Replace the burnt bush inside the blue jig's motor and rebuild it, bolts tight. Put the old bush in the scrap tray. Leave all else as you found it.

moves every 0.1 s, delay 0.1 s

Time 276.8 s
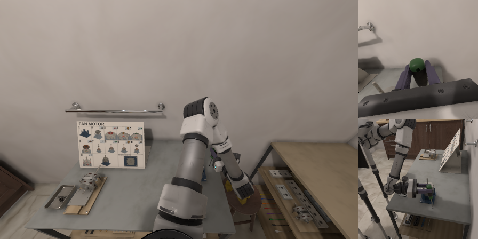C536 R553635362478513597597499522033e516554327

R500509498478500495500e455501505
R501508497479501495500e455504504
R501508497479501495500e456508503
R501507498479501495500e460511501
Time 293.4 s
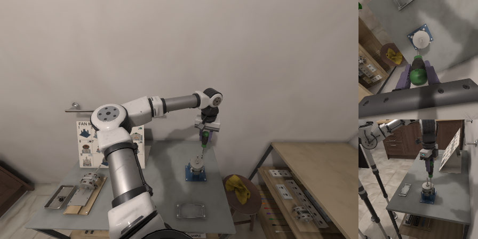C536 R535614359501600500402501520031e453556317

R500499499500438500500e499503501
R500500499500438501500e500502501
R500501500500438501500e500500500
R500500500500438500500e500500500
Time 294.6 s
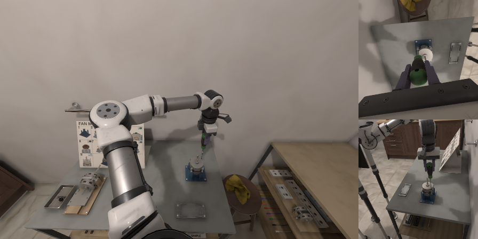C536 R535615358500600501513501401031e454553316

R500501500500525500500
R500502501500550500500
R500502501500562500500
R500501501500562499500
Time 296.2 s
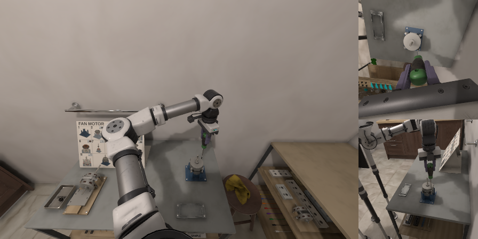C536 R535616359500600500477499597031e453571322

R501501500500562499500e498494498
R501501500500562499500
R501501500500562499500
R501501500500562499500
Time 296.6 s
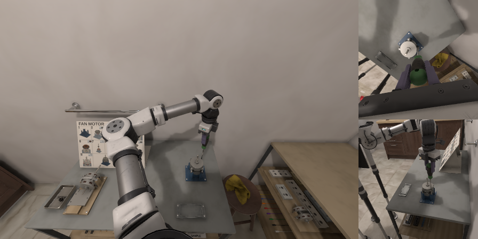C536 R535616359500600501562500579031e453571322

R501501500500562499500e499498499
R501500500500558499500e498494498
R501497500500537499500
R501493500500510499500
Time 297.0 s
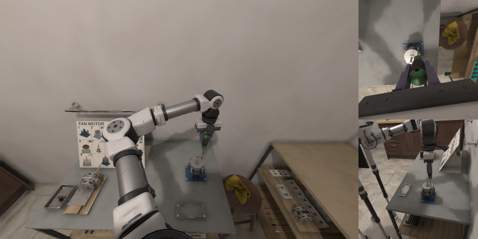C536 R535616359500600500600500503031e453571322

R500493500500478499500
R499497501500453500500
R500499501500440500500
R500500500500438500500
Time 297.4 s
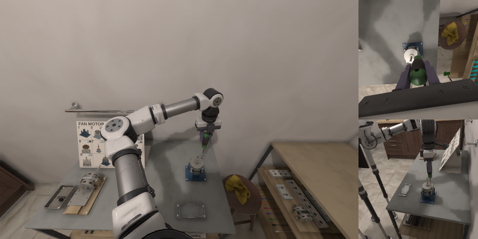C536 R535614359501600500597499524031e453569321

R499500500500438500500
R499500500500438500500
R500499501500438500500
R500500501500438500500e501492498
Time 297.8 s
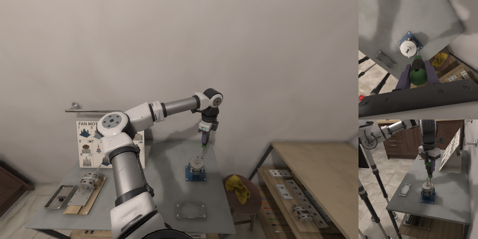C536 R535614359501600500541499591031e453564320

R499500500500438500500
R499500500500438500500
R499499500500438500500e501487496
R500500499500438500500
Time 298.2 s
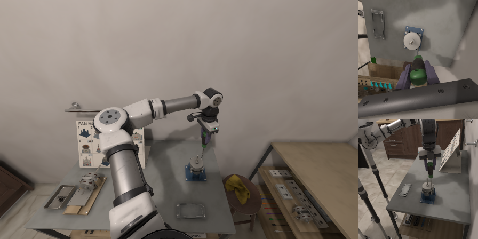C536 R535614359501600501455500589031e453559318

R499500499500438500500e501493498
R499500499500438500500e500500500
R499500500500438500500
R500500500500438500500e502495499
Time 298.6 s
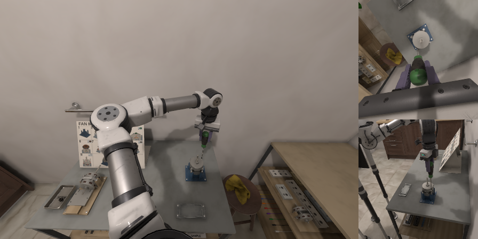C536 R535614359501600501402501520031e453556317

R500499499500438501500e500504502
R501500499500439500500e500506502
R500500499500438500500e500498499
R500500500500438500500e500502501
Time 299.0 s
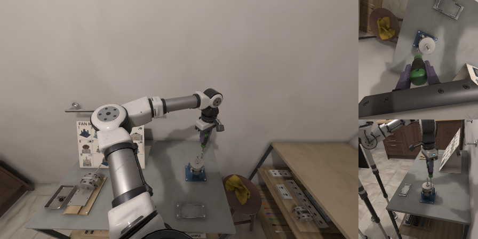C536 R535614358501600501423501436031e453556317

R500501500500438500500
R501504500500442500500e502494499
R500505499500463500500
R501504499499486500500
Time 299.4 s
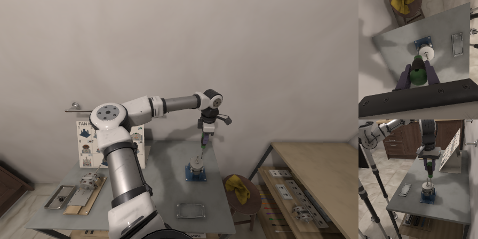C536 R535615358500600501500501400031e454555317

R500503500
hold
R500502500500500499500
hold
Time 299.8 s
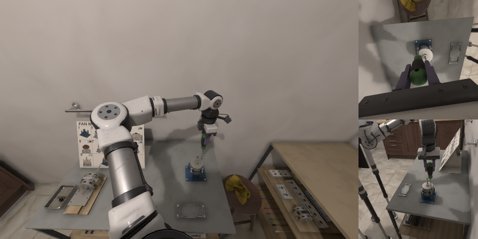C536 R535616358500600501513501401031e454554317

hold
R500502500500525500500
R500502500500550500500
R500502501500562499500
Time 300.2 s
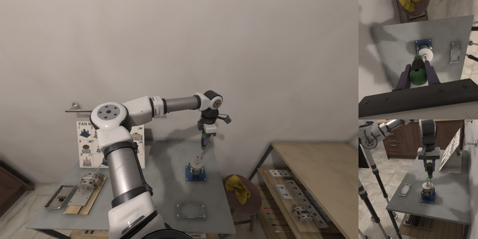C536 R535616358500600501501501400031e454555317

R499502501500563499500
R500502501500563499500
R500502501500563500500
R500501501500563500500
